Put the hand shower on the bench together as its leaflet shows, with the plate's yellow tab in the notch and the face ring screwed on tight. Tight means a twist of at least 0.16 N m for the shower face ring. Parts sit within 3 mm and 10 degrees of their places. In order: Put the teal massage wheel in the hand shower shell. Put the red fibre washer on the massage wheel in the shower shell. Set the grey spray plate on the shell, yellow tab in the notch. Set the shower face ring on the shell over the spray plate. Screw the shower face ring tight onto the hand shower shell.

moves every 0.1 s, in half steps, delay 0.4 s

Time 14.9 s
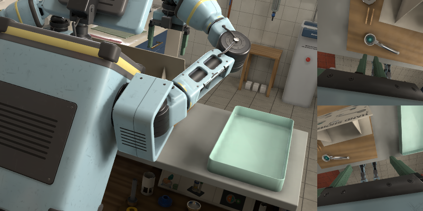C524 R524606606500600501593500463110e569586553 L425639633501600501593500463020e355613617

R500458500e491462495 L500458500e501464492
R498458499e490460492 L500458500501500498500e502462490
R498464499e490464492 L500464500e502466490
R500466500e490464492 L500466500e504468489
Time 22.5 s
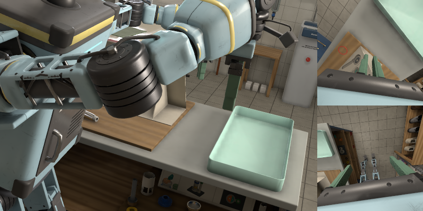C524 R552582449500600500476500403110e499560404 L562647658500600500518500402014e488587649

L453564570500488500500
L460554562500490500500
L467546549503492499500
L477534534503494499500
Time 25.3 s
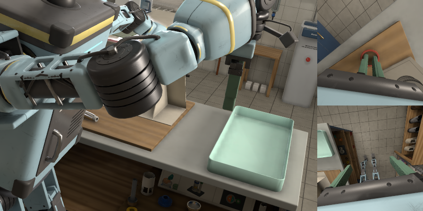C524 R552581448500600500476500403110e499560404 L539686690500600500535500406015e487592649

hold
L499484502
L499464502
L500446500
L500436500
L500436500
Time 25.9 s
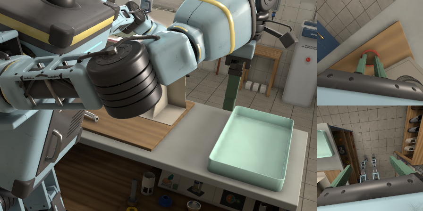C524 R552582448500600500476500403110e499560404 L540686689500600500535500406022e487592649

L500448500
L500464500
L500476500
L500488500
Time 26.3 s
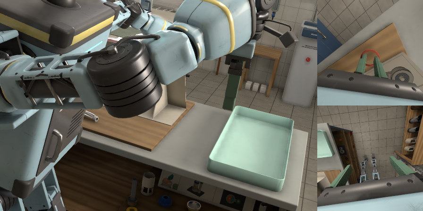C524 R552581449500600500476500403110e499560404 L539677690500600500535500406022e482587650

hold
hold
hold
B494501503
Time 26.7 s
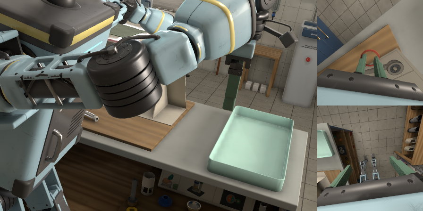C524 R552582449500600500476500403110e499560404 L539666690500600500535500406022e479584651

B484502509
B472504516
B461505521
B452506526
B446507530
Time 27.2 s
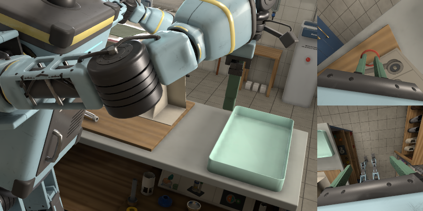C524 R552582449499600500476500403110e499560405 L538666690500600500535500406022e477584652

B441508533
B437508535
B436507536
B438507535
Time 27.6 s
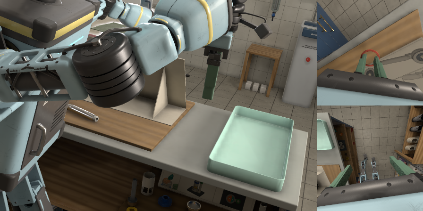C524 R540582462499600500482500402110e490560414 L512666702500600500541500409022e453584659

B441507533
B447507530
B455506526
B464505521
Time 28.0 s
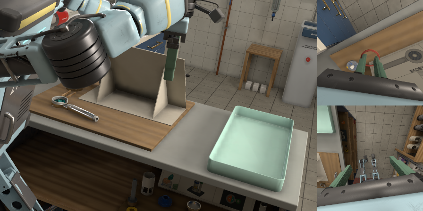C524 R518581482500600500493500400110e474560429 L464666717500600500551500414022e411584669

B473503515
B484502509
hold
hold
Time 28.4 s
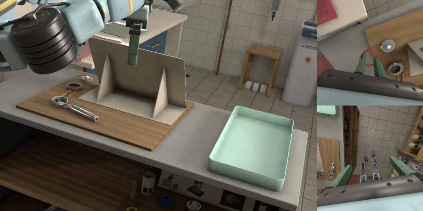C524 R497581497500600500502500400110e458560440 L422666727501600500559500419022e374584673

B500500500
hold
hold
hold
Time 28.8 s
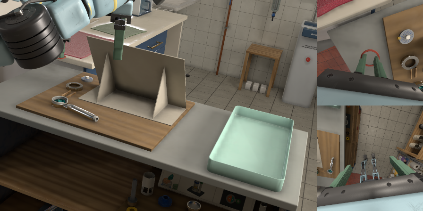C524 R489581502500600500506500400110e453560444 L407666729501600500561500421022e361584674

hold
hold
hold
hold
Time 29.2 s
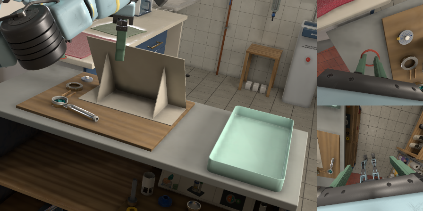C524 R490581502500600500505500400110e453560444 L408666729500600500561500421022e361584674

L507500477
L514502452
L522502425
L526502407
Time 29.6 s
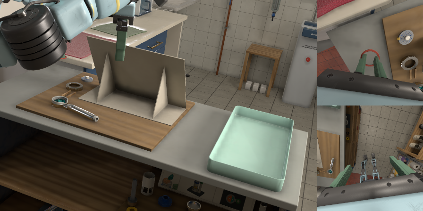C524 R491582502500600500505500400110e453560444 L408666729500600500561500421022e361584674

L528504395498500499500
L529504393
L531504394
L532504392
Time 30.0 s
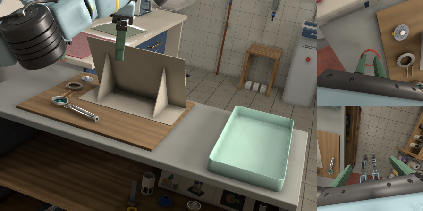C524 R490582502500600500506500400110e453560444 L410666722500600501561500421022e357581673

L530504392
L529504393e509512503
L531504394497500501500
L531502394
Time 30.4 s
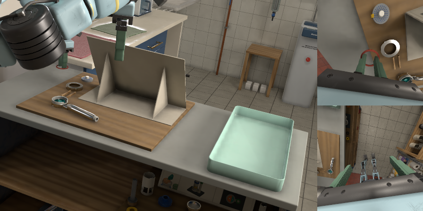C524 R490582502500600500506500400110e453560444 L416667699500600501561500421022e353577672

L528504397
L528504402
L524504413
L520502430
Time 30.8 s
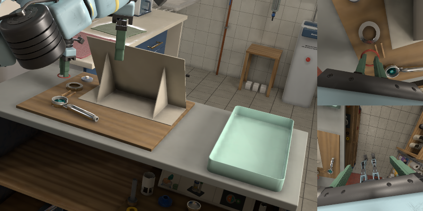C524 R490581502500600500506500400110e453560444 L423668675500600501561500421022e356579673

L514502450
L509502469
L505500487
L501500496
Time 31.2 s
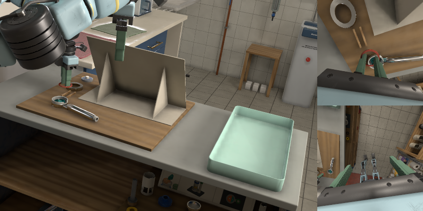C524 R490582502500600500505500400110e453560444 L430669653500600500561500421022e364584674

hold
hold
hold
hold
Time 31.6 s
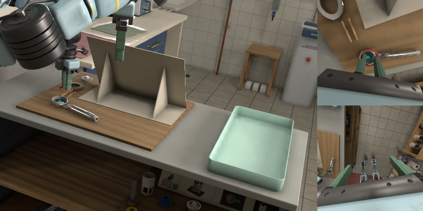C524 R490582502500600500506500400110e453560444 L433669644500600500561500421022e368587675

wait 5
L489514496
L480528490
L479534488
L481532489
L488526491
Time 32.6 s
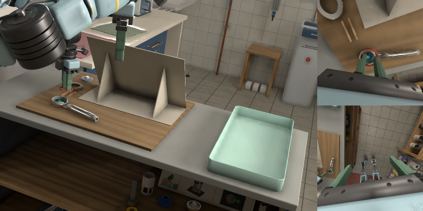C524 R490582502500600500506500400110e453560444 L433669644500600500561500421022e368587675

L493518495
L496516499
L500516500
L502516501
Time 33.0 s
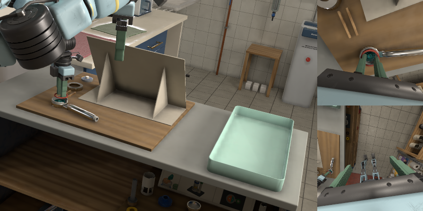C524 R490582502500600500506500400110e453560444 L428677641500600500561500421022e368588675

L500514500
L500508500
hold
L500500500
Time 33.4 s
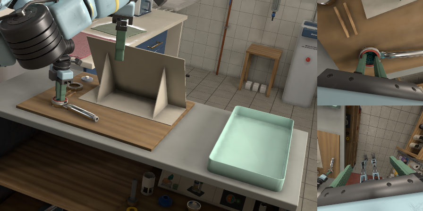C524 R490582502500600500506500400110e453560444 L428680641500600500561500421022e369589675

hold
L500500500499500502495
hold
hold
hold
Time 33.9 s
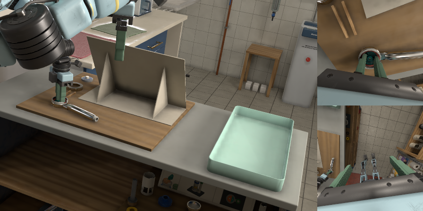C524 R490582502500600500506500400110e453560444 L428682641500600500561500421022e370590675

L500496500
L500480500
L499460504
L498442516501506498500
L495440537500512500523
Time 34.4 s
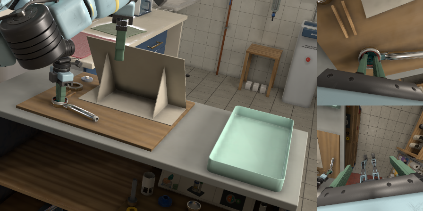C524 R490582502500600500506500400110e453560444 L428682641499600500561500421017e370590675

L491458565500520500500
L488482589500526500500e460474494
L488496600500530500500e462482494
L491500603501532498500
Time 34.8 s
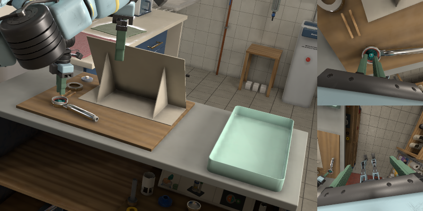C524 R490582502500600500506500400110e453560444 L427672644500600500559500419017e366586675

L496502603501534498500
L502504603502534501500
L511506602502534501500
L520506601502536501500
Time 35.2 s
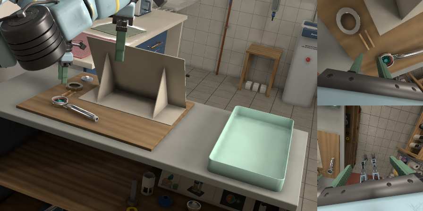C524 R490582502500600500506500400110e453561444 L425668663500600500541500409040e358580673

L530506597503536499500
L540506594503534499500
L551508585503534499500
L557510577502532501500
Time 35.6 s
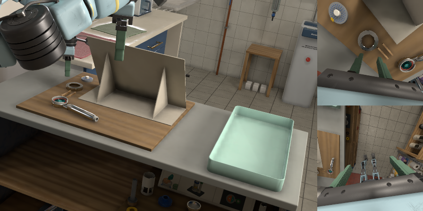C524 R490581502500600500506500400110e453561444 L425669683500600500520500402040e358579673

L552508562502526501500
L544506548503520499500
L532504535503514499500
L521502523502510501500
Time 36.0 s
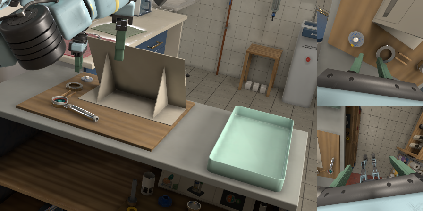C524 R490581502500600500506500400110e453561444 L435670705500600500491500400040e368587675

L511500511
hold
hold
hold
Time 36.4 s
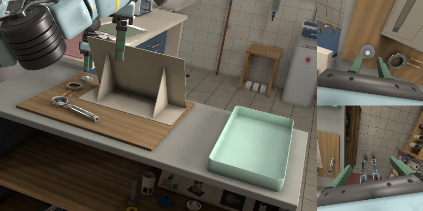C524 R490581502500600500506500400110e453561444 L443672715500600500477500403040e381596673

hold
L494520504
L489538507
L490542505
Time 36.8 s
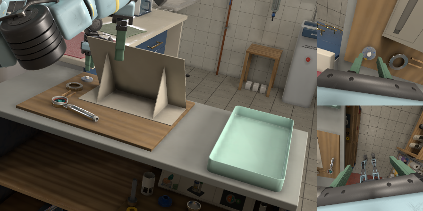C524 R490581502500600500506500400110e453561444 L444671716499600500476500403040e384597673

L495536502
L498532499
L500526500
L500514500
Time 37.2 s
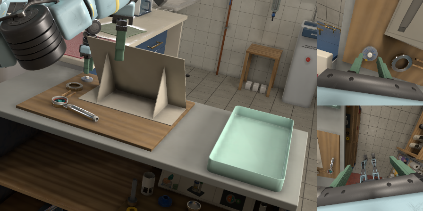C524 R490582502500600500506500400110e453561444 L442677717499600500476500403040e384598673

hold
L500500500
L500500500501500498468
hold
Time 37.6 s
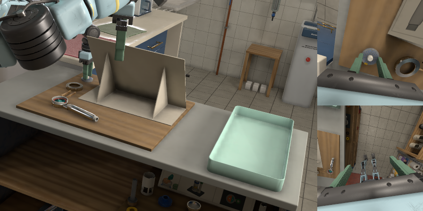C524 R490582502500600500506500400110e453561444 L442683717499600500476500403040e386601672

hold
hold
hold
hold
hold
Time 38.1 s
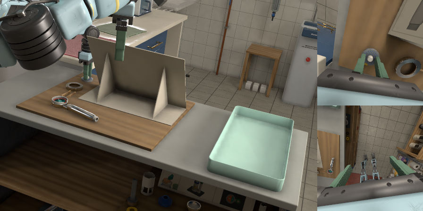C524 R490582502500600500506500400110e453561444 L442683717500600501476501403021e386601672

hold
L500476500
L499452497500502500500
L489434489500516500500
L479432477499532502500
L465452461500554500500
L454482446498572499500
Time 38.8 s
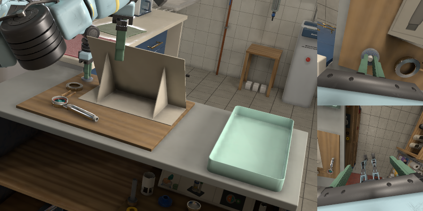C524 R490582502500600500506500400110e453561444 L442683717500600500476500403015e385600672

L448498440497580501500
L448500438500580500500e441460497
L448502438500580500500e438468494
L448500440498580499500e443470492
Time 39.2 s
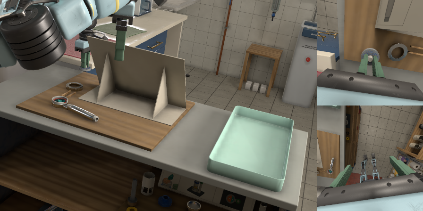C524 R490581502500600500506500400110e453561444 L438668712500600501453501412015e374591674

L451498441500580500500
L453506438499580502500
L464500437500580500500
L468502437500582500500
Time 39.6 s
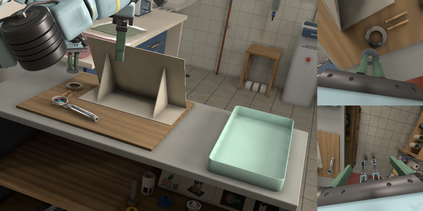C524 R490582502499600500505500400110e453561444 L426668698500600501411500455015e360582674

L477502436500580500500
L486500435498580499500
L495500434498580499500
L502502430500582500500e504504501
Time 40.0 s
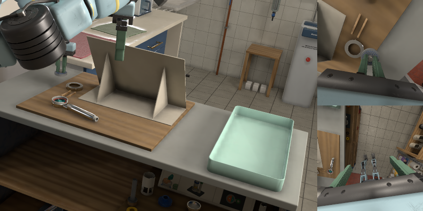C524 R490581502500600500506500400110e453560444 L416668685500600500401500516015e351575672

L509504429501582498500e511512504
L516502429501580498500e519516507
L522502429500578500500
L526504431500574500500
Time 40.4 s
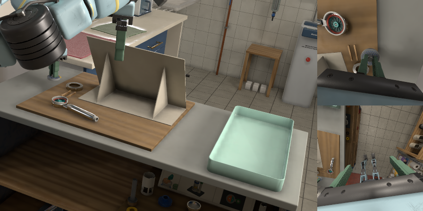C524 R490582502500600500506500400110e453560444 L413669671500600500429500570015e349572671

L522504440498564499500
L517500453498552499500
L513500466500538500500
L508502478500524500500
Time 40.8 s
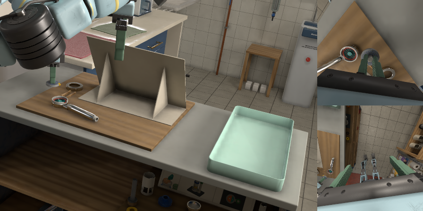C524 R490581502500600500506500400110e453560444 L416669655500600500483500599015e353576672

L504500489500512500500
hold
hold
hold
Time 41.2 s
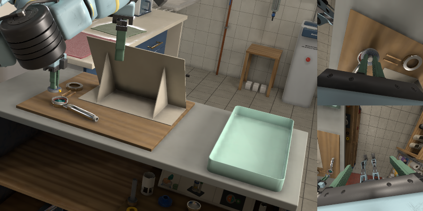C524 R490582502500600500506500400110e453560444 L421670644500600500524500597015e359580674

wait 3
L514512497
L527522491500502500500
L529524492
L524520494501502498500
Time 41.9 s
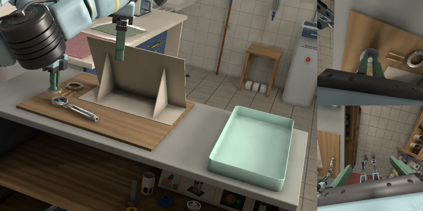C524 R490582502500600500506500400110e453560444 L421670643500600500529500596015e360581674

L512518496
L503518499
L500516500
L500514500
